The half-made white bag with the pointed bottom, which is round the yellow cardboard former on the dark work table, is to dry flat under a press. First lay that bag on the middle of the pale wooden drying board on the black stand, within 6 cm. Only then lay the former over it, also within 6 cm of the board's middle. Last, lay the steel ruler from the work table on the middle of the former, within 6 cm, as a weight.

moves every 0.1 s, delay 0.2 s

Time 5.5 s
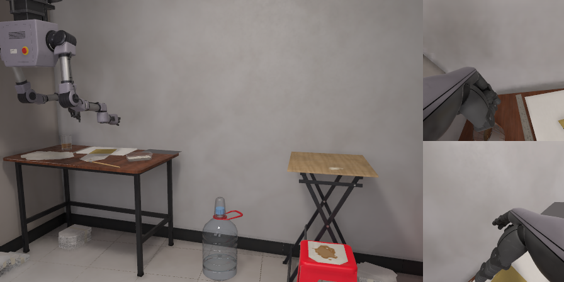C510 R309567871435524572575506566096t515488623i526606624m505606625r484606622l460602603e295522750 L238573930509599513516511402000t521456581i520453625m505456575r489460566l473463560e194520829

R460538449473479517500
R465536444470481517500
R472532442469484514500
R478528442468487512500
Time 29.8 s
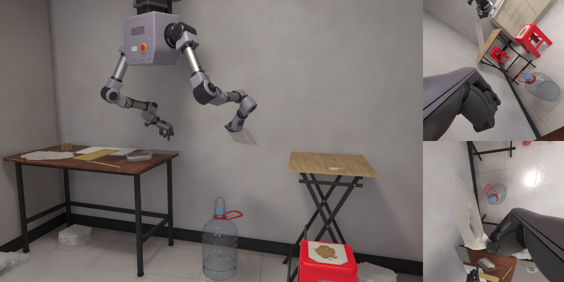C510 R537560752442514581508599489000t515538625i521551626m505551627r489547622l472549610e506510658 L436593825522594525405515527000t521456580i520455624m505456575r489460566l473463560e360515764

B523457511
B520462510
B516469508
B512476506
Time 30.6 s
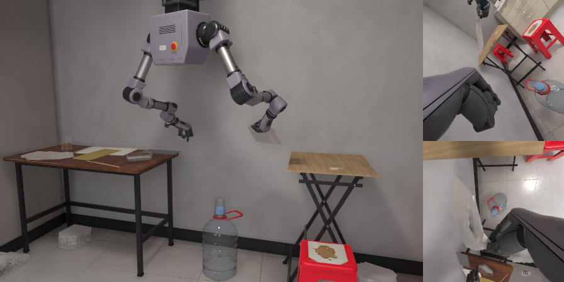C510 R569560748438514577509599490000t515538625i521551626m505551627r489547622l472549610e539510654 L464593817520594526404515522000t521456580i520455624m505456575r489460566l473463560e389516753

B505484503
B508475505
B510467507
B513460509
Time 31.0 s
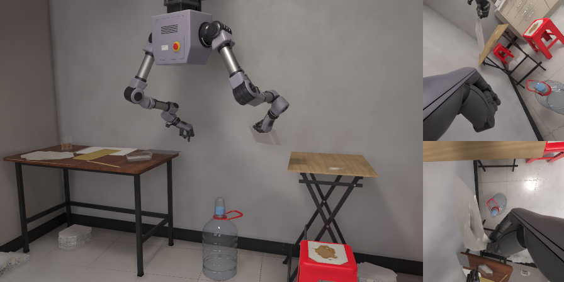C510 R572560747438513577509599490000t515538625i521551626m505551627r489547622l472549610e546510652 L467593815520594527403514521000t521456580i520455624m505456575r489460566l473463560e394515749

B515453511
B516448512
B518443512
B520438513
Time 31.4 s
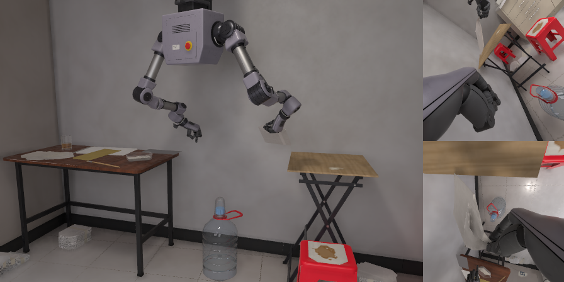C510 R590560743435514575509599490000t515538625i521551626m505551627r489547622l472549610e567510647 L482593808519594527403515518000t521456580i520455624m505456575r489460566l473463560e412515739

B520436514
B521435515
B521434515
B521435514
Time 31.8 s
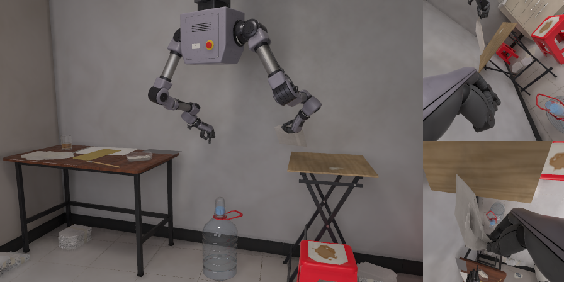C510 R615560738432513572509599490000t514538625i521551626m505551627r489547622l472549610e597510640 L505593798518594528402514514000t521456580i520455624m505456575r489460566l473463560e439515726

B520436514
B519439514
B518443513
B517447512
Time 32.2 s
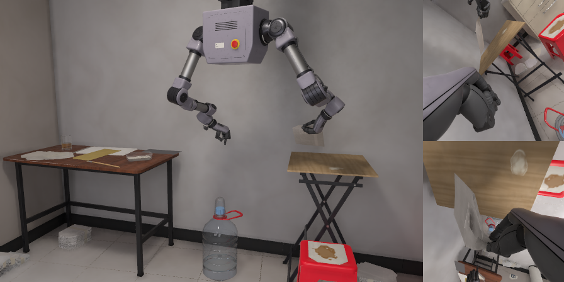C510 R642560733429514569510599491000t514538625i521551626m505551627r489547622l472549610e628510635 L530593788517594529402515510000t521456580i520455624m505456575r489460566l473463560e466515714

B515451510
B513458509
B511465508
B508473506
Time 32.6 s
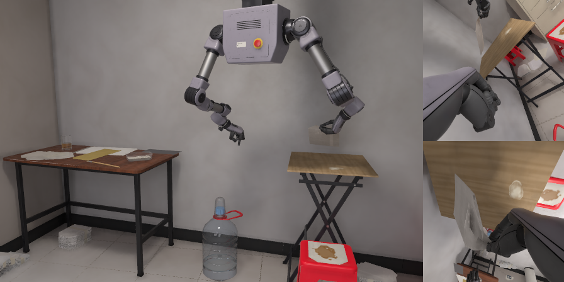C510 R664560730427514567510599491000t514538625i521551626m505551627r489547622l472549610e652510632 L550593781516594529401515507000t521456580i520455624m505456575r489460566l473463560e487515705

B506481504
B504489502
hold
hold
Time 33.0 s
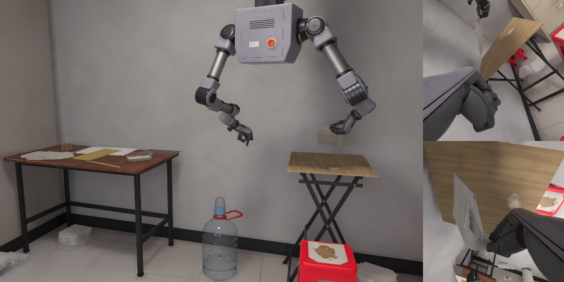C510 R674560729426514566510599491000t514538625i521551626m505551627r489547622l472549610e662510631 L559593778515594529401515505000t521456580i520455624m505456575r489460566l473463560e496516702

hold
hold
hold
hold
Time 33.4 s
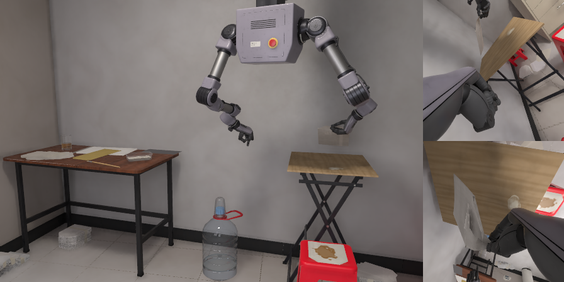C510 R674560729426514566510599491000t514538625i521551626m505551627r489547622l472549610e662510631 L559593778515594530401514505000t521456580i520455624m505456575r489460566l473463560e496515702

hold
hold
hold
hold
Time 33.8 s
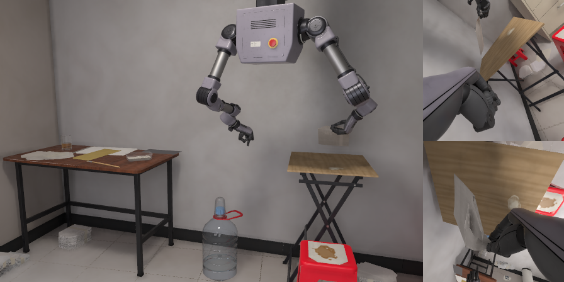C510 R674560729426514566510599491000t514538625i521551626m505551627r489547622l472549610e662510631 L559593778515594530401514505000t521456580i520455624m505456575r489460566l473463560e496515702

R501511513
R503522527499499499500
R501526534499498498500
R501527531498499498500
R500531524498499498500
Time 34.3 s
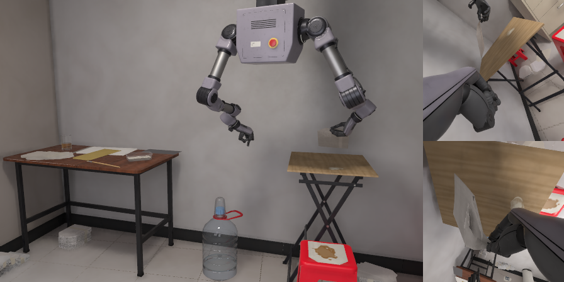C510 R675566736425514565511599491000t514538625i521551626m505551627r489547622l472549610e657517645 L559593778515594530401514505000t521456580i520455624m505456575r489460566l473463560e496516702

R499534516498499498500
R497537504497500497500
R496537493497500497500
R494538485497500497500
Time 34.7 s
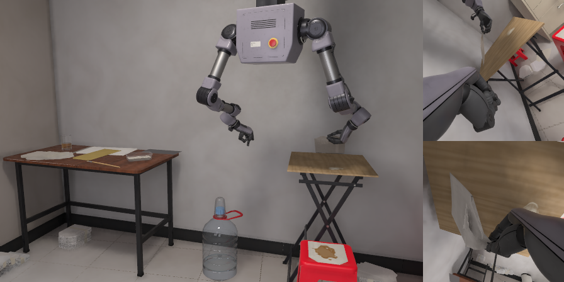C510 R675580745424517563513598489000t514538625i521551626m505551627r489547622l472549610e653520660 L559593778515594530401514505000t521456580i520455624m505456575r489460566l473463560e496515702

R495536483497501496500
R494532482495501493500
R493528481492500490500
R493523481490500489500
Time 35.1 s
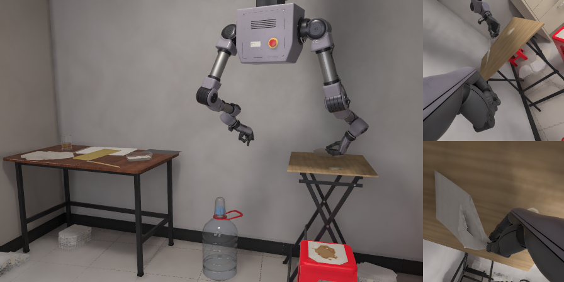C510 R673597739426524562519597484000t514538625i521551626m505551627r489547622l472549610e649521662 L559593778515594530401514505000t521456580i520455624m505456575r489460566l473463560e496516702

R493518483490500489500
R495513487493500491500
R497508492495501494500
R499503496
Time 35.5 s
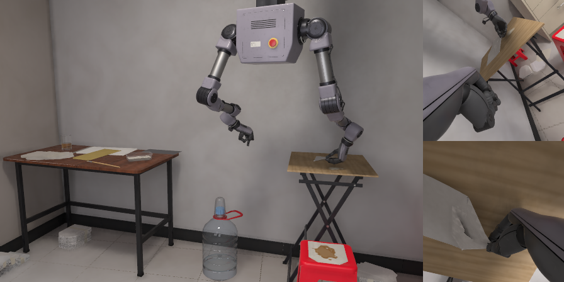C510 R670607731431544557534590472000t514538625i521551626m505551627r489547622l472549610e641523659 L559593778515594529401514505000t521456580i520455624m505456575r489460566l473463560e496516702

R499500500499500499500
R500500500
hold
hold
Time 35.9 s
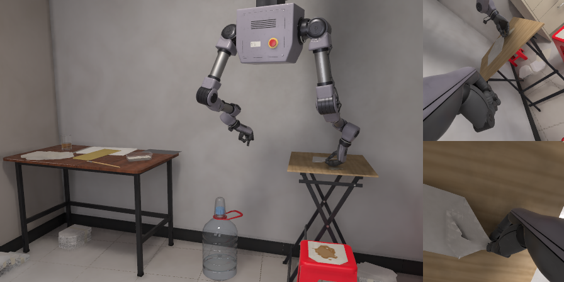C510 R670609729433548556537587469000t514538625i521551626m505551627r489547622l472549610e640523659 L559593778515594530401514505000t521456580i520455624m505456575r489460566l473463560e496516702

hold
R499500501497500496500i499490496m500494497
R499500501494500492500t501510496i500498499m500501498r499507501l499507501
R498500501493500491500t501492499i501513501m500516500r499517501l497516501
R499500501492500491500t501480499i502523500m500521500r498525500l494528500
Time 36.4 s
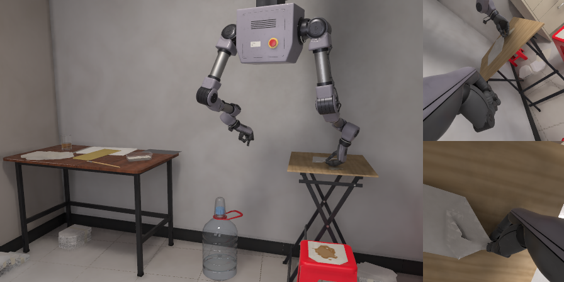C510 R670609729435553554541585466000t514539625i521551626m505552627r489548622l472549610e637524660 L559593778515594530401515505000t521456580i520455624m505456575r489460566l473463560e496516702

R499499501492500491500t500477500m500515499r498518500l496519499
R498500501492500491500t500485500i501514499m500515500r499509499l498508499
R498501500492500491500t500495500i501505499m500515500r499506499l499503499
R499501499492500491500t500499500i500505500m500515501
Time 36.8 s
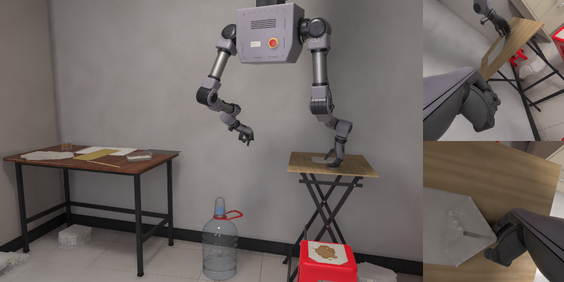C510 R670609730443568547552574457034t515520624i523572626m505566624r487572623l466574610e630524663 L559593778515594530401514505000t521456580i520455624m505456575r489460566l473463560e496515702

R499501499492500490500m500514501
R498501499492500491500i500503500m500512501
R498501499492500491500m500509501
R499501499492500491500
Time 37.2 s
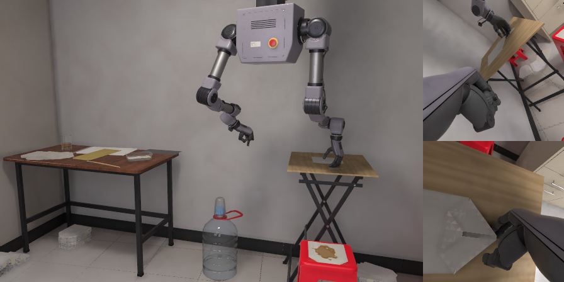C510 R670609730454580538562560449045t515517624i523576625m505578624r487577622l466577609e624524667 L559593778515594530401514505000t521456580i520455624m505456575r489460566l473463560e496516702

R499501500493500491500i500499500m500503502
R501500499493500491500m500501502
R508497493m500499501
R515494487m500498500
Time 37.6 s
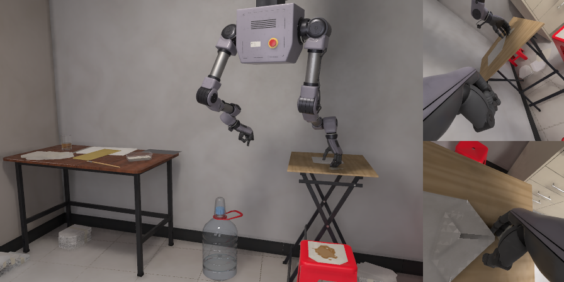C510 R670609729466589529569545443047t515517624i523577625m505582625r487577622l466577609e619524672 L559593778515594530401514505000t521456580i520455624m505456575r489460566l473463560e496516702

R518489485501500502500m500495499
R514484488503500505500m500495499
R511480491507500508500
R509478492509500510500
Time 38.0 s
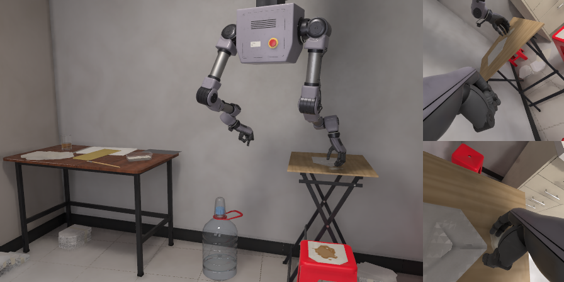C510 R676605724467590528569544442045t515517624i523576625m505579626r487577622l466577609e623524665 L559593778515594529401515505000t521456580i520455624m505456575r489460566l473463560e496515702

R508476493509500511500
R507475495509500510500
R507475495509500510500
R506477495508499510500
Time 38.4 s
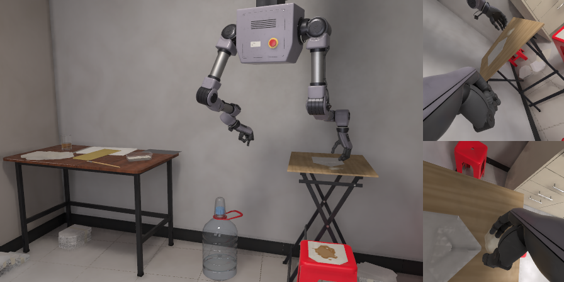C510 R679595721455580539561560449044t515517624i523576625m505577625r487577622l466577609e631524654 L559593778515594529401515505000t521456580i520455624m505456575r489460566l473463560e496515702

R503485496505499507500
R501495499
hold
hold
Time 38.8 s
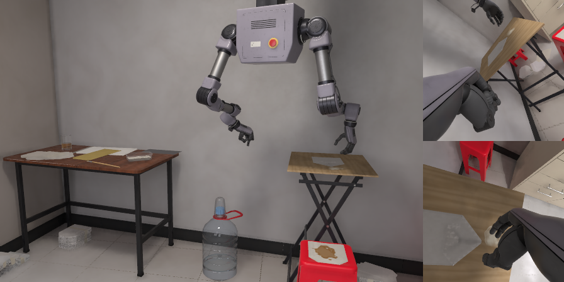C510 R681587720446571545555571455044t515517624i523576625m505577625r487577622l466577609e638522647 L559593778515594529401515505000t521456580i520455624m505456575r489460566l473463560e496515702

Li500498501
Lt500499507i501490503
Lt498507528i502472506
Lt495531542i504454503
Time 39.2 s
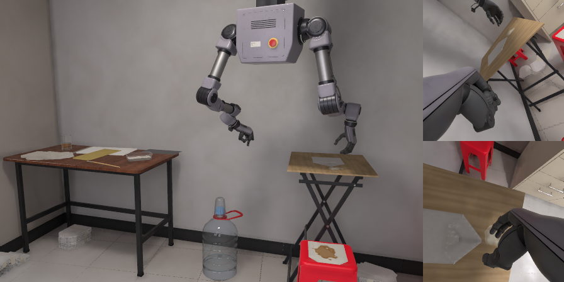C510 R681587720446571546554571455044t515517624i523576625m505577625r487577622l466577609e639522647 L559593778515594530401514505000t521456581i520454624m505456575r489460566l473463560e496515702

Lt494553532i504455499
Lt496547513i503468495
Lt499525500
Lt500509498
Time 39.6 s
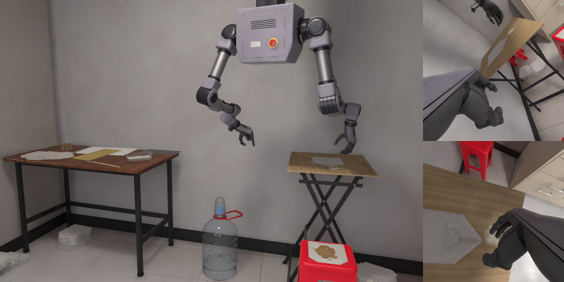C510 R681587720446571546554571455044t515517624i523576625m505577625r487577622l466577609e639522647 L559593778515594530401514505050t515496625i525405628m505456575r489460566l473463560e496516702

hold
hold
hold
Rt500498501i500502501m500498499
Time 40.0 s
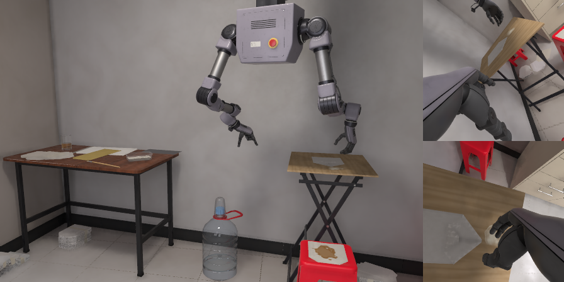C510 R681587720446571546554571455044t515517624i523576625m505577625r487577622l466577609e639522647 L559593778515594530401514505069t515512623i525399626m505456575r489460566l473463560e496515702

Rt500491501i501510502m500485492r501491497l501497500
Rt500481501i502520501m500474477r502476485l504481495
Rt500476499i502522499m500472460r502465461l507466479
Rt500480497i502517497m500484460r501474455l506467458
Ri501508498m500495477r500490468l503483459
Rm500499492l500496478
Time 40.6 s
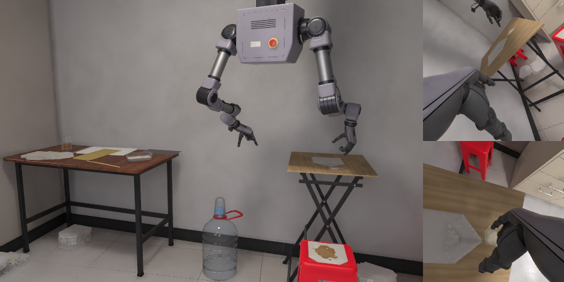C510 R681587720446571546554571455063t515495625i525600626m505545590r489543592l472546594e639522647 L559593778515594530401514505069t515512623i525399626m505456575r489460566l473463560e496515702

Rm500500498r500500494l500501492
Rr500501495l500501497
Rm500500499r500501497
Rl500500499
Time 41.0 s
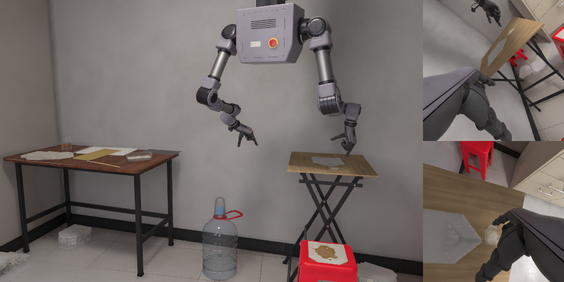C510 R681587720446571546554571455072t515488623i526605625m505544575r489539568l473537561e639522647 L559593778515594530401514505069t515512623i525399626m505456575r489460566l473463560e496515702

R498498506502494500500t500508502i500497501 L505500504499501500500t500492502i500501500
R494495516505482501500t500512502i499493501 L514500512498502500500t500489502i499504500
R493493524507474501500t500514501i499491501 L521498519497502500500t500487501i499506499
R493492526509472500500t500511497i499491500 L524497520497503500500t500489497i499504499
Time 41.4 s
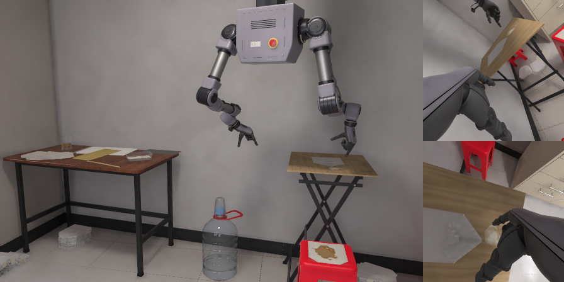C510 R680586721442569543557572461066t515492624i526603625m505544574r489540566l473537560e639523650 L560593779516595528401514506064t515508624i525402627m505456575r489460566l473463560e499517704

R491492525509472499500t500509493i499491498 L523497518497503501500t500491493i500503498
R491491524509472499500t500509489i499490493 L523495517497503501500t500492489i499505496
R493490524510472499500t500509487i499490489 L523494518497503500500t500492487i499508492
R493490523510472499500t500509491i499491487 L523493517496503500500t500491490i499509488
